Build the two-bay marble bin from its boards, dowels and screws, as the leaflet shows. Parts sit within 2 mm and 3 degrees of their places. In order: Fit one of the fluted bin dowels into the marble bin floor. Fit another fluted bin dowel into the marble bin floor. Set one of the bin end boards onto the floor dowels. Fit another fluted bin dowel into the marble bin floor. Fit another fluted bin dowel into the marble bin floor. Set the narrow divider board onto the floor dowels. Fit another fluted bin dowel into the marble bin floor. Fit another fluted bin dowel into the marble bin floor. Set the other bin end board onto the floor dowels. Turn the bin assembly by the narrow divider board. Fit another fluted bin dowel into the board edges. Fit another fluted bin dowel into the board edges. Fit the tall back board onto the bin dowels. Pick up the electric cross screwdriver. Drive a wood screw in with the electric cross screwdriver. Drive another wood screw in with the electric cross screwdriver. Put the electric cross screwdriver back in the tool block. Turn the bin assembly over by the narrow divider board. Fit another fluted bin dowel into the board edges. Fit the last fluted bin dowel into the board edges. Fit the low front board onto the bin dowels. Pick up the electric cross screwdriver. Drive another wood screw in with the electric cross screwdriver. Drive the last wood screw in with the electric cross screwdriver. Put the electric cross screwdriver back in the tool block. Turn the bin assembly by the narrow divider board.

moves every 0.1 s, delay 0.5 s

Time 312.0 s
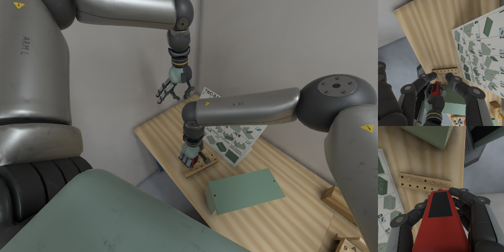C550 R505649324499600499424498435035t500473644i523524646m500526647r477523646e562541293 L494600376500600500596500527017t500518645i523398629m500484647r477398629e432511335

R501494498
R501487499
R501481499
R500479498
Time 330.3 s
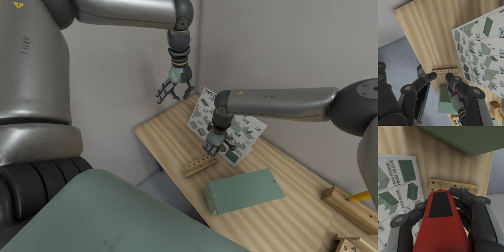C550 R532649337499600498423498436035t500474644i523524646m500527646r477523646e577541291 L493599376500600500596500527017t500518645i523398629m500484647r477398629e432511335

R501481498
R504476497
R508469494e506480493
R518462487e516473487
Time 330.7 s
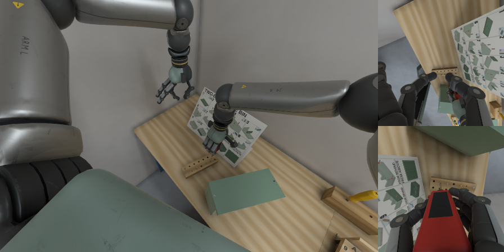C550 R532642337499600498423498436035t500474644i523524646m500527646r477523646e578537290 L493599375500600500596500527017t500518645i523398629m500484647r477398629e432511335

R527459479
R534461475
R538464473
R539468473
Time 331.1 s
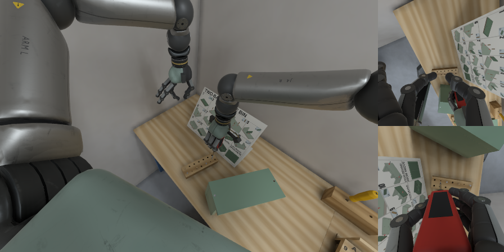C551 R534631336499600499423498436035t500474644i523524646m500527646r477523646e581529287 L493599375500600500596500527017t500518645i523398629m500484647r477398629e432511334

R540470472
R540471471499500499500e530482465
R541472470e524477461
R542473470e521475458
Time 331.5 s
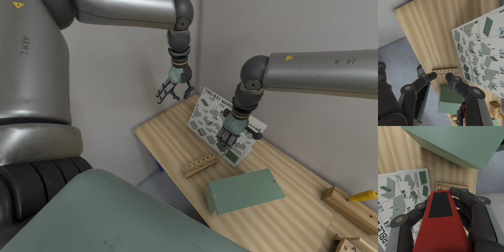C550 R547615327499600499423498436035t500474644i523524646m500527646r477523646e595518276 L493599375500600500596500527017t500518645i523398629m500484647r477398629e432511335

R541474470e521482458
R542477470e523490459
R543482469499500500500e523496459
R538496473e520504468
